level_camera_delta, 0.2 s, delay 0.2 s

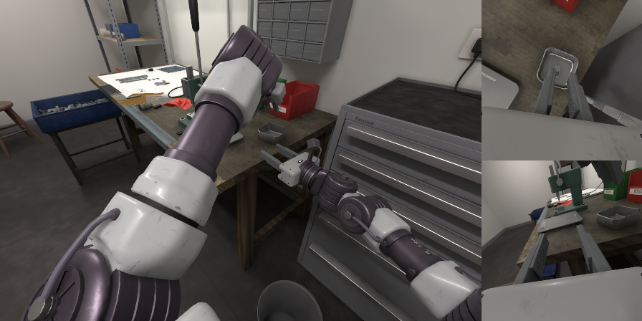R 88 348 539, -60 0 80, 80 0 60, 52. L 121 313 759, 28 82 49, 87 0 -50, 21. Camera 440, 0 58 81, 100 0 0

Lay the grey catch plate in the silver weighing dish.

done
